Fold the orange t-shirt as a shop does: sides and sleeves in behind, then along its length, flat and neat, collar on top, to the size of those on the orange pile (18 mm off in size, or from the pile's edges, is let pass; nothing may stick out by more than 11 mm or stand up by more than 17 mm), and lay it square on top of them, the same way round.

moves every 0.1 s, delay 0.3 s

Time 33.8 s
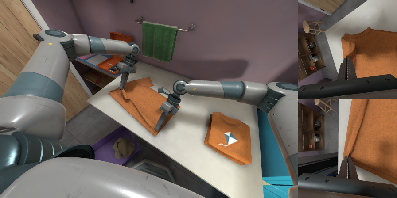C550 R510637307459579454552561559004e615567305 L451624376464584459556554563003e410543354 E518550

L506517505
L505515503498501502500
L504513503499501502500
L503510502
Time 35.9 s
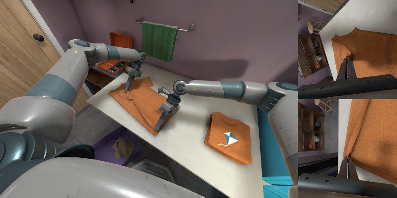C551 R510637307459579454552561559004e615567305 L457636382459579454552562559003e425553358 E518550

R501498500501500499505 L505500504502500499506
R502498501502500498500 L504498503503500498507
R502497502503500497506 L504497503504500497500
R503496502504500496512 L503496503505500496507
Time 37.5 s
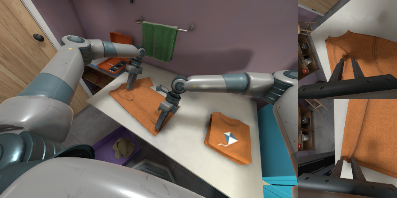C551 R513635310469588464559547565030e613557307 L462635387469588465559547566030e422549357 E518550

R503499502502500499503 L497493494
R505499504503500498500 L494489490
R506499505502500498505 L492487488
R507499506503500498500 L490487485
R508499507 L488487482
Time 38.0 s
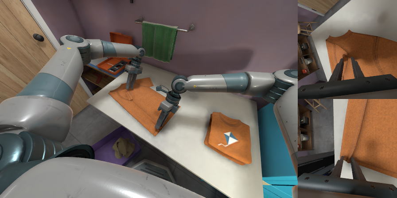C551 R513635310469589466559546566033e612556307 L461634387469588465559547566030e421549357 E518550

R508499507503500498500 L486489479
R509498508503500498500 L484491476
R509498508503500497500 L483495475e477494492
R510497509503500497500 L482499475
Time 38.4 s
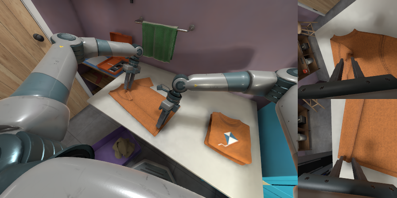C551 R515635312471590468560543567035e613555307 L458630382469588465559547566030e416546355 E518550

R510497510504500497500 L484504476
R511496511504500497500 L486507478
R511496511504500496500 L489510480
R511495511504500496500 L491512483
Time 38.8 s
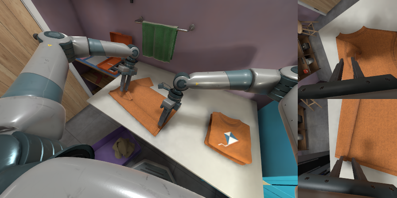C551 R518634315474592471561539568035e613553307 L453629375469588465559547566030e407544353 E518550

R511494512505500496500 L493512486
R512494512505500496500 L496510490
R512493512505500496500 L501507495
R513492512505500495500 L506504501
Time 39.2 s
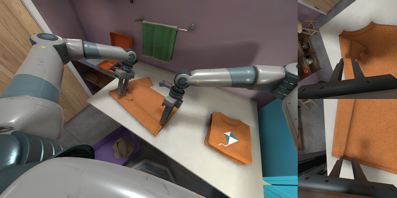C550 R521633319477594475563534570035e614550307 L449632369469588465559547566030e402545350 E518550

R513492513505500495500 L510502505
R513492513505500495500 L512501507
R513492513505500496500 L513500508
R513492513506500496500 L514500509
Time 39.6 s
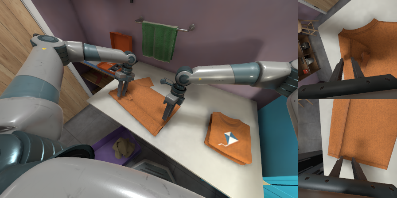C550 R525631323482596480564527572035e614546306 L449635368469588465559547566030e401547350 E518550

R513492513505500496500 L515500509
R513493513505500496500 L515500510
R513493514505500496500e498489500 L515499510
R513494513505500496500e500490499 L516499511
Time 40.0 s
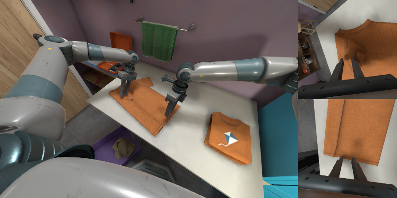C551 R529629328486598485565520573035e614543306 L453635371469588465559547566030e405547352 E518550

R513495513504500496500e498490500 L517499511
R514497512504500496500 L517500512
R514497513504500497500 L517499512
R513498513504500497500 L517499512
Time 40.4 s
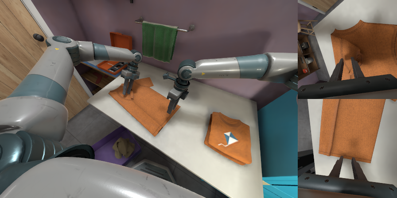C551 R533627332491599490566514574035e614539305 L457636375469588465559547566030e410549354 E518550

R512499513503500497500 L518499512
R512500512503500497500 L518499512
R512500512 L517499513e527503506
R512501511502500498500 L517499513e526503505
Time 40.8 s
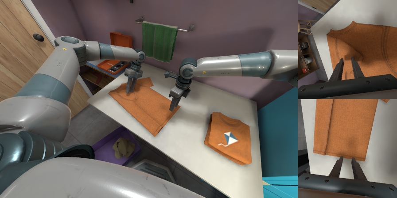C551 R537627336494600494566508574035e615537305 L463636379469588465559547566030e417549356 E518550

R511501511502500498500 L516499512e526503505
R511501510502500498500 L515498512e525503504
R510501509 L513496512
R510500509502500499500 L512494512
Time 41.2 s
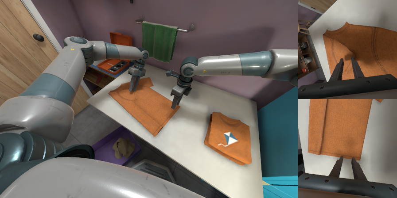C551 R540627341497600496566505575035e615537305 L468636383469588465559547566030e424550357 E518550

R509501508502500499500 L511492512
R508501508502500499500 L510491512
R507501507502500499500 L509490511
R507501507 L508490511
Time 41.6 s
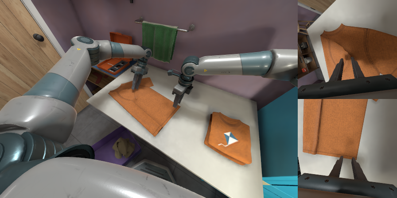C551 R543627344498600498567503575035e615537304 L472635387469588465559547566030e430550358 E518550

R506500506501500499500 L507490510
R505500504501500499500 L506491509
R504500502 L504493506
R502500501
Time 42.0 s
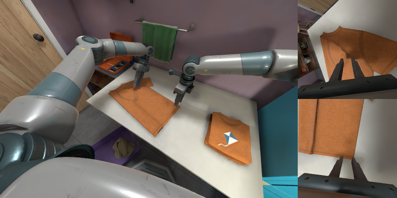C551 R546628347499600500567501575035e616537304 L475633391469588465559547566030e435550359 E518550

hold
hold
hold
hold
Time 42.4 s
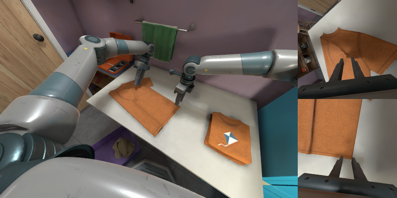C551 R547628348500600500567500575035e616537304 L476631393469588465559547566030e438550359 E518550

hold
hold
R499499499
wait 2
R500500499 L502498501501500499504
R500501499 L504498504503500498500
R500502499 L506497508504500497500
R500503499 L507497511505500496500
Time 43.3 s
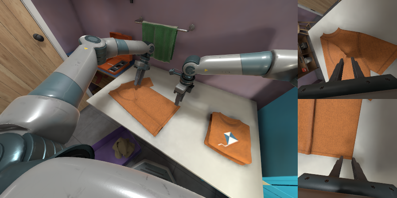C551 R547628348500600500567500575035e616537304 L476631393469588465559547566030e438550359 E518550

R500504499 L508497513506500495500
R501504499 L510497515507500494500
R501505499 L511497517507500493500
R501505499 L513496518508500493500e503496500
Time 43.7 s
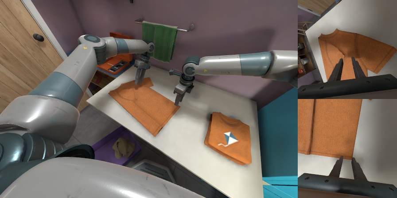C551 R547629348500600500567500575035e616538304 L478630396471590468560544567034e438549359 E518550

R501506499 L513496520508500493500e505495500
R500506499 L514497522509500492500e503496500
R500507498 L515498523509500492500
R500507499 L516498524510500492500
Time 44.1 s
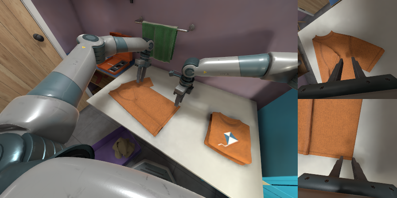C551 R547631348500600500567500575035e616539304 L481630402478594475563533570034e437549359 E518550

R500507499 L517499525510500492500
R500507499 L517500526509500492500
R500507499 L517502526509500492500
R500507499 L516504524508500493500
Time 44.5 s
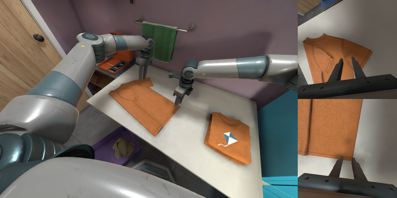C551 R547634348500600500567500575035e616540305 L486630409486598485565521573034e437547359 E518550

R501506499 L515506522507500494500
R501506499 L513509518506501495500
R501505499 L510512515505500496500
R500505499500501500500 L508514511504500497500
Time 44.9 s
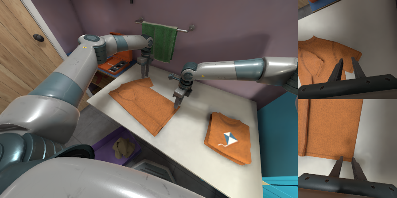C551 R547637348500600500567500575035e615542305 L491631418494600493566509574034e439549359 E518550

R500504499 L506514508503500498500
R500504499 L504514505502500498500
R500504499 L503513503
R500503499 L502511502501500499500
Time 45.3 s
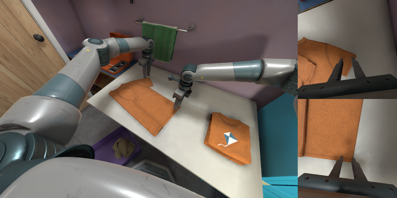C551 R547638348500600500567500574035e615543305 L495635423498600498567502574034e441552359 E518550

L502507501
hold
L500501498
hold
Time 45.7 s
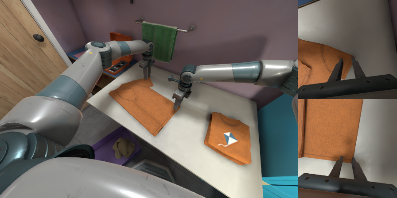C551 R547640348500600500567500574035e615544305 L496639424500600500567500574034e443555359 E518550

hold
hold
hold
hold
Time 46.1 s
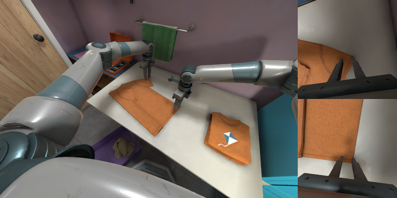C551 R547640348500600500567500574035e615545305 L496640424500600500567500574034e443556359 E518550

L499498499
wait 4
R500500499 L500500498
R500501499 L500501498
R500502499 L500503498
R500503499 L500503498
R500503499 L500503499
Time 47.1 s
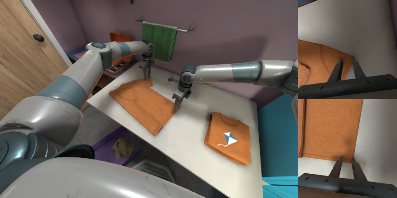C551 R547640348500600500567500574035e615545305 L496640425500600500567500574034e443556359 E518550

R500503498 L500503499
R500503498 L500503499
R500503499 L500503498
R501503499 L500503498
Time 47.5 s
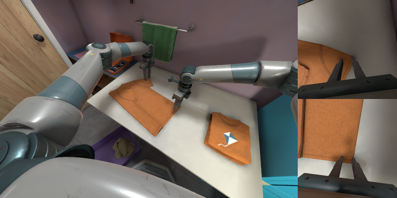C551 R547641348500600500567500574035e615545305 L496641424500600500567500574034e443557359 E518550

R501503499 L500504498
R500503499
hold
hold
